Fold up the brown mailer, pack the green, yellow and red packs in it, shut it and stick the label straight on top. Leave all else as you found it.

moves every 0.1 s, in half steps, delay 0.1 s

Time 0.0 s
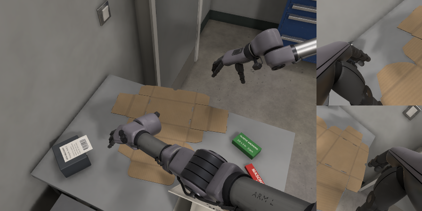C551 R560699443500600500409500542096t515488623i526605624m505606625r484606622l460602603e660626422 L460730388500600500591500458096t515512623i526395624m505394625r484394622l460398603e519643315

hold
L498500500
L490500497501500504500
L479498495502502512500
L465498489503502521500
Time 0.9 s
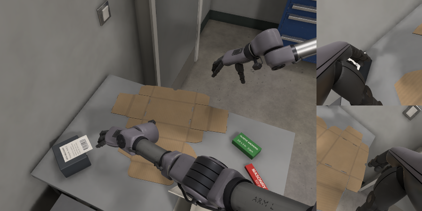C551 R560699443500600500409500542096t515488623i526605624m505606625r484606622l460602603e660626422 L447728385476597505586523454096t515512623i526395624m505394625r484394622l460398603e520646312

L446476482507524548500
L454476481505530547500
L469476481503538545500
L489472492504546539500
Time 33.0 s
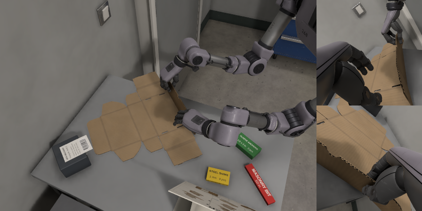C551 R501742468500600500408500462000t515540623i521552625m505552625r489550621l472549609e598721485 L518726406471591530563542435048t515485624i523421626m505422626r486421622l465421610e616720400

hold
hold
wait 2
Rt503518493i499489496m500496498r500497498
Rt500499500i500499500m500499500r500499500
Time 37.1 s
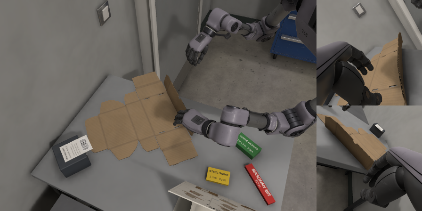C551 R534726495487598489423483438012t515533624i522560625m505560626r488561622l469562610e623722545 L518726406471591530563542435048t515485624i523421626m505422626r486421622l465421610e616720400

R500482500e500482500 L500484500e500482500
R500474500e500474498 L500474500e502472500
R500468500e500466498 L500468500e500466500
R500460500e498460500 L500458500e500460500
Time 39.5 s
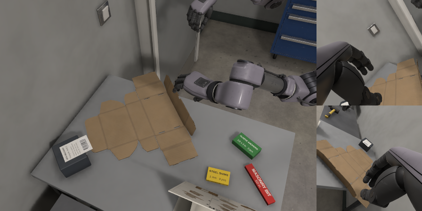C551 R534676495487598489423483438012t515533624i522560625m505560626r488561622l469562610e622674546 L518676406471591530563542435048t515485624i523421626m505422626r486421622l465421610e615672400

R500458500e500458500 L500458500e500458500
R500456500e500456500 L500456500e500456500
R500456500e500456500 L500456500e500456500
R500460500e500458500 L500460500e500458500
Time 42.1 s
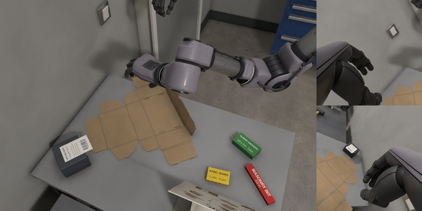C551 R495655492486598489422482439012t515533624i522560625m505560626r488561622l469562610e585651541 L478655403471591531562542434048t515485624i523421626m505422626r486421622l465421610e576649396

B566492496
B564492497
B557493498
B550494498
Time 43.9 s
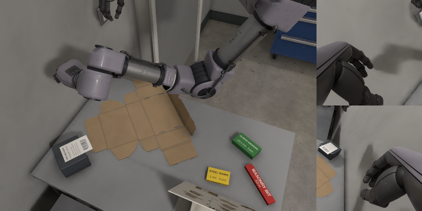C551 R447655489486598489421483441012t515533624i522560625m505560626r488561622l469562610e537651536 L428655400472591531561542433053t515492626i524412627m505437617r487432617l466426609e525649392

Li501487497m500513468r501521457l506531455
Lm500503482r500507473l502513465
Li500497499m500500492l500501480
Lm500500496r500500494l500500493
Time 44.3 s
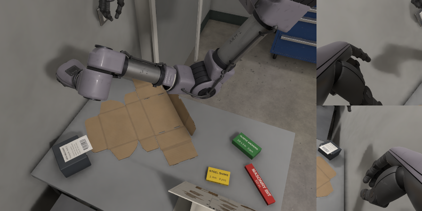C551 R447655489486598489421483441012t515533624i522560625m505560626r488561622l469562610e537651536 L428655400472591531561542433070t515512623i526396624m505457577r489461571l473463565e525649392

Lr500499496l500500496
hold
hold
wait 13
R499542482498484500500 L517540496496502497500t500494501i499507501
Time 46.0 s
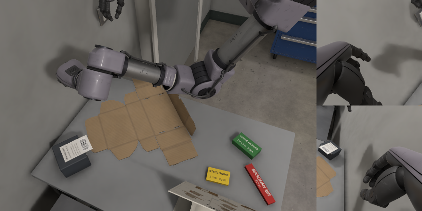C551 R447655489486598489421483441012t515533624i522560625m505560626r488561622l469562610e537651536 L428655400472591531561542433071t515512623i526395624m505457575r489460566l473462559e525649392

R498584463494468499500 L535580493491504495500t500491501i499510501
R501606452490464498500 L548602489489504492500t500488501i499512501
R503602452488466502500 L546596493491504495500t500489499i499511498
R508602449487470506500 L550596493491506493500t500489494i499511494
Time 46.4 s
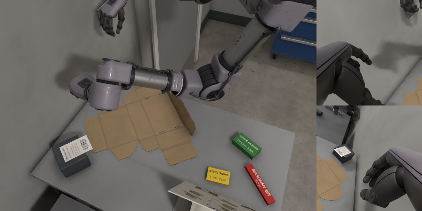C551 R447672482490598482435480427012t515533624i522560625m505560626r488561622l469562610e540654530 L435671399476593527561536429055t515501624i525407625m505457575r489460566l473462559e532652392

R512600449485474508500 L554596494489506492500t500489489i499510489
R514600446485478508500 L554594494491506493500t500489486i499510486
R516600446484482510500 L555596496491506493500t500496493i500504493
R521600444484486512500 L557594497491506495500t500496494i500503495
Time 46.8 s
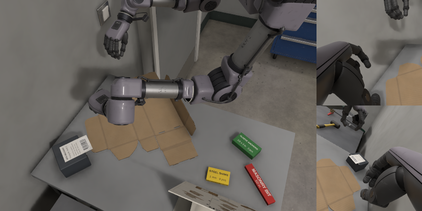C551 R449693470489595470451469419012t515533624i522560625m505560626r488561622l469562610e543658520 L446691398482596522559528424033t515487612i524422612m505457575r489460566l473462559e542656392

R524596447486488512500 L557590499493508495500t501495499i500504499m500500499r500500499
R526596447486492510500 L559592499493508495500t500499498i500501498m500500499r500500499
R526596447488494510500 L557590497493506495500t500500499m500499500r500500501
R530600450490496511500 L561592499493506493500m500500501r500500501
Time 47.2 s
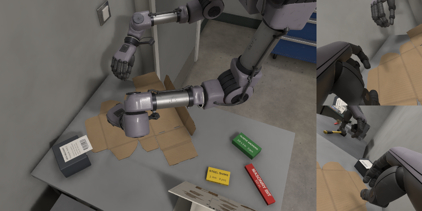C551 R454713458485590459460457419012t515533624i522560625m505560626r488561622l469562610e546659510 L458710397486598517556521420028t516484610i524424610m505457574r489460565l473462559e550658393

R531600454493500509500 L559590499493506493500
R528602464495502507500 L557592499493506495500
R524600475497504506500 L555594498494506497500
R514564488 L551596498494504497500
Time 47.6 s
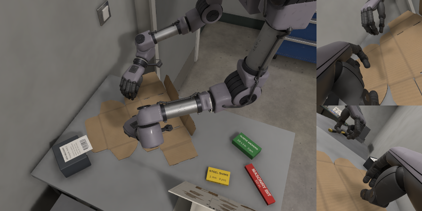C551 R460734449479587455463450422012t515533624i522560625m505560626r488561622l469562610e543660503 L471730396491599513553515417030t516485609i524423609m505456575r489460566l473462559e556659392

R505524497 L543592496496504497500
R500502502 L524558500496502497500
hold
hold
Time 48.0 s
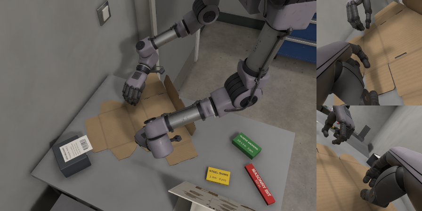C551 R461740448478586455462450422012t515533624i522560625m505560626r488561622l469562610e540660501 L478745396494599510551512415030t516485609i524423609m505457575r489460566l473462559e557659391

hold
hold
L500500500
hold
R502498500
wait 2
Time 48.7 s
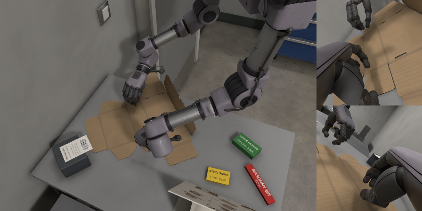C551 R461740448478587455462450422012t515533624i522560625m505560626r488561622l469562610e540660501 L478745396494599510552512415030t516485609i524423609m505457575r489460566l473462559e557659391

hold
R494530501500498500500 L498508502500498500500
R490554502500496500500 L497514506500496500500
R487548504500496500500 L495510505
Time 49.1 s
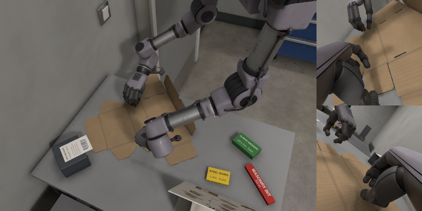C551 R461744448479587455463450422012t515533624i522560625m505560626r488561622l469562610e538660501 L478746396494599510552512416030t516485609i524423609m505457575r489460566l473462559e556659391

R495534503
R502526500
R504528499t499495502 L502504500
Rt498489504 L500514500
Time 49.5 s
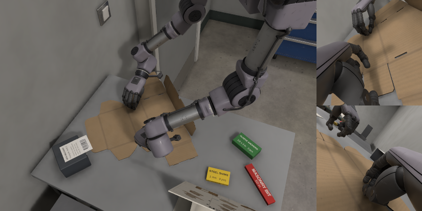C551 R459750450479586454464450421001t517544620i522560625m505560626r488561622l469562610e526658500 L478747397493599510553512416030t516485609i524423609m505457575r489460566l473462559e555659391

R505514495t497482506 L500524500
Rt496478507 L500530500
Rt496474508 L500530502
Rt496471508 L495518509
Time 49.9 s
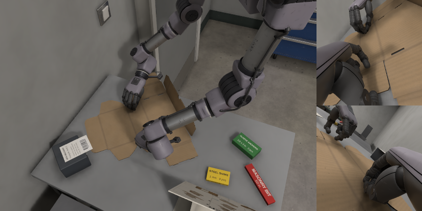C551 R459751450479586454464449421000t517548619i522560625m505560626r488561622l469562610e523657500 L477753398493599510553512416030t516485609i524423609m505457575r489460566l473462559e552659390

Rt495468508 L495506519
Rt495466507 L495506521
Rt495464506
Rt495461506
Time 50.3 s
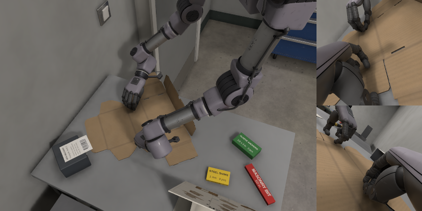C551 R459750449479586454464449422000t517546621i522560625m505560626r488561622l469562610e523657500 L477753398494600508553510416032t516487609i524423609m505457575r489460566l473462559e550658391

Rt494459506 Lt499496499
Rt494458505 L498504516508498503500t498496499
Rt494457505 L497486520513498508500
Rt494456504 L494466523521500511500t498495499
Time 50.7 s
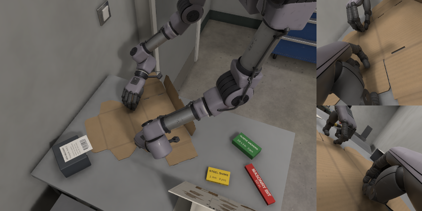C551 R459750449479586453464449422002t517544621i522560625m505560626r488561622l469562610e524657500 L477753398494599509553511416032t515487609i524423609m505457575r489460566l473462559e550658391

Rt493456504 L489454531521500511500t500494498
L484452540519500511500t501492497
L484460550t502491496
Rt497458504 L489468547t503490496
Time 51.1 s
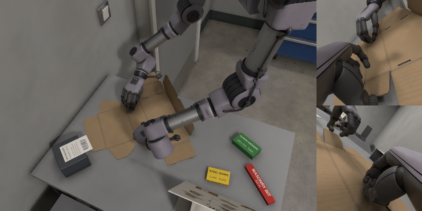C551 R458749449479586453465449422005t514541621i522560625m505560626r488561622l469562610e524658500 L475744402487597519551523417034t513488610i524423609m505457575r489460566l473462559e555659390

L503488509497498495500t503492497
Rt499458504 L518510472491498493500t503494498
L520514463491500493500t503499500
L511504479
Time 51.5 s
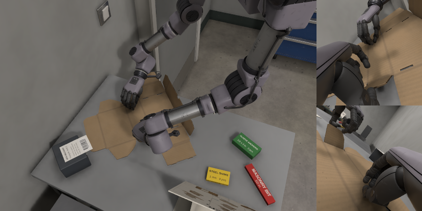C551 R457749449479586454464449422005t516541621i522560625m505560626r488561622l469562610e524658500 L476742401490598515553518417024t516479606i524423609m505457575r489460566l473462559e558659393

Rt498458504 Lt499504502
Lt499505502
hold
Rt498458504 Lt499503501
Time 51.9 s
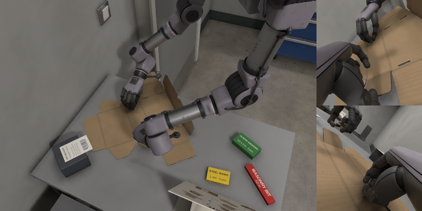C551 R457749449479586454464449422005t516541621i522560625m505560626r488561622l469562610e523658500 L476742400491598515553517417028t516483608i524423609m505457575r489460566l473462559e558659392

L507500497
L511500496
hold
Rt499458504
hold
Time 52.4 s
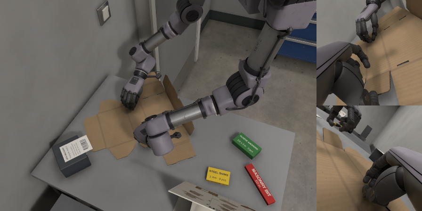C551 R457749449479586454464449422005t516540621i522560625m505560626r488561622l469562610e523657500 L477742399491598515553517417030t515485609i524423609m505457575r489460566l473462559e559660392

hold
L503522494498500498500
L502542488496502497500
L500548486496502497500
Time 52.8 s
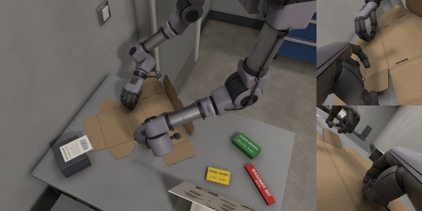C551 R457749449479586454464449422005t516540621i522560625m505560626r488561622l469562610e523657500 L477745399491599514553516417030t515485609i524423609m505457575r489460566l473462559e557659391

L499544492496502497500
L493530519
L487512545
L490494539502500502500
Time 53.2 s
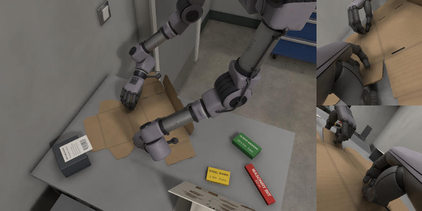C551 R457749449479586454465449422005t517540621i522560625m505560626r488561622l469562610e523657500 L475753400493599512552514416030t515485609i524423609m505457575r489460566l473462559e549658389

L498482516505500505500
Rt498458504 L503470509
L499464518
L493462529504500501500
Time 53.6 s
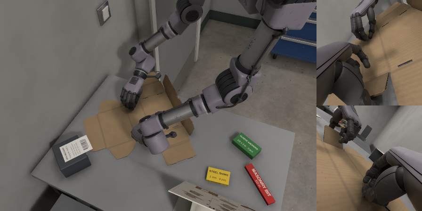C551 R457749449479586454465449422005t517540621i522560625m505560626r488561622l469562610e523657500 L473748405490598515551518416030t515485609i524423609m505457575r489460566l473462559e550658393

L490466537508500503500
L490474541515500508500
L489486543521500511500t501499499
Rt497458504 L489498543521500511500
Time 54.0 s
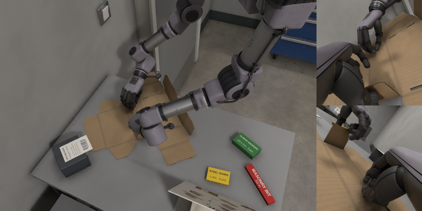C551 R457749449479586454465449422005t517540621i522560625m505560626r488561622l469562610e523657500 L470741414486597522550526418031t515486609i524423609m505457575r489460566l473462559e553658398

L489508543519498511500
L493514535517498511500
L496518524513500508500t500499500
L497522518
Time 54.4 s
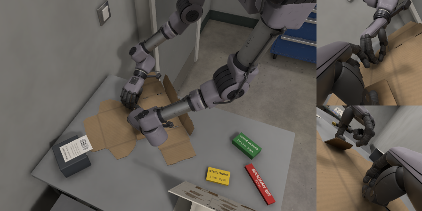C551 R457749449479586454464449422005t516540621i522560625m505560626r488561622l469562610e523657500 L467743422479592534548540422030t516485608i524423609m505457575r489460566l473462559e549658397

L497524518
L500518510
L504508503
Lt499501500
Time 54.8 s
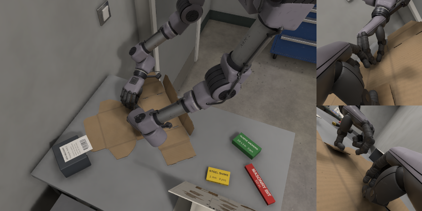C551 R457749449479586454464449422005t516540621i522560625m505560626r488561622l469562610e523657500 L466746426478591536548542423029t516484608i524423609m505457575r489460566l473462559e542656395

L507498495
L511478481496500497500
L516460464491500495500
L521464457485500492500
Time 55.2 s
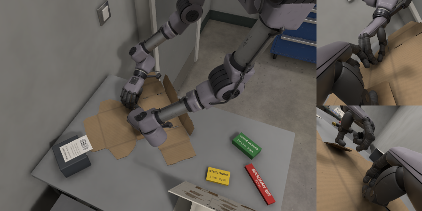C551 R457749449479586454464449422005t516540621i522560625m505560626r488561622l469562610e523657500 L467743423479592534548540422030t515485608i524423609m505457575r489460566l473462559e545657396

L521480455483500489500
L519498454480500487500
R521520497t498458504 L519504452478500486500
R521496497 L524488459483500489500
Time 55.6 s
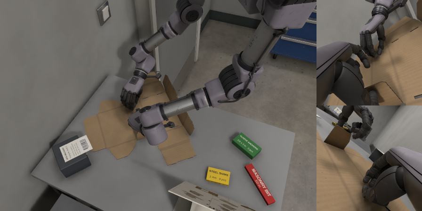C551 R457749449479586454464449422005t516540621i522560625m505560626r488561622l469562610e523657500 L470740413486597522551526418030t515485608i524423609m505457575r489460566l473462559e553658398

R520470499 L532466464491500493500
R517446505 L537454469495500495500
R509432505t500478499 L530452474
R500444498t500511500 L517466482498500500500
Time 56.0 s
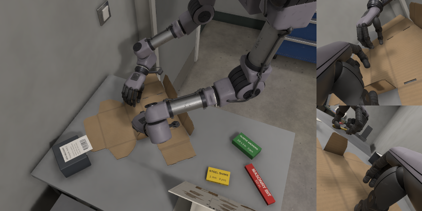C551 R460741449480587455464450421043t514502626i522560625m505560626r488561622l469562610e535660501 L477733406490598515552518416030t515485608i524423609m505457575r489460566l473462559e561659399

R500478498t500528500 L505488493
Rt500529499
Rt501520498
hold
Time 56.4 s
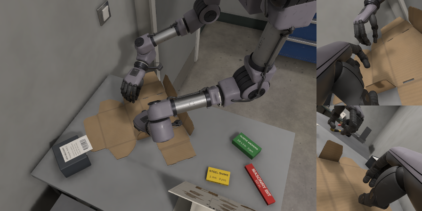C551 R460736449479587455464450421018t514527626i522560625m505560626r488561622l469562610e541660502 L478730404490598515552518416030t515485608i524423609m505457575r489460566l473462559e564660399

hold
hold
R500502500 L496502501
hold
hold
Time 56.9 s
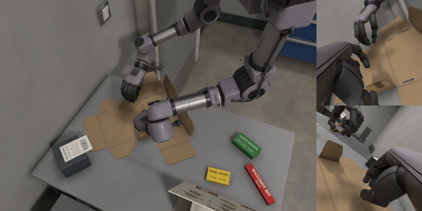C551 R460736449479587455464450421012t515533624i522560625m505560626r488561622l469562610e541660502 L478730404491598515552518416030t515485608i524423609m505457575r489460566l473462559e564660398

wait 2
Lt500500501i500499502
Lt500504508i500493510m500499511
Lt500513514i501483515m500486534
Lt500523514i502478513m500463547
